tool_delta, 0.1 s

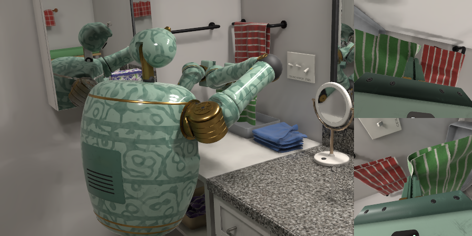R 249 377 1850, 59 19 79, -17 98 -11, 2. L 164 379 1965, 61 19 77, 16 -98 12, 2. Base. Camera 1508, -2 28 96, 100 7 0

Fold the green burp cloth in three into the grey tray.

R481498512503507500498 L518504519497496500503
